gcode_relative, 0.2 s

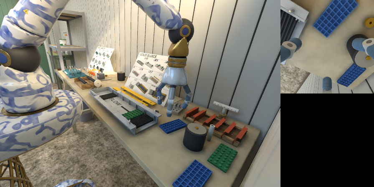R 458 -308 126, 0 -2 -100, 3 -100 2, 91, tips 0 -54 147, 46 26 146, -46 26 146. Base. Camera 89 -558 348, 60 70 -38, 77 -64 4

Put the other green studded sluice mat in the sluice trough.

G91 G1 X0.0 Y0.0 Z0.0 A0.0 B0.0 C0.0 S91.2
M100 (base) 10.2 -50.5 -0.2
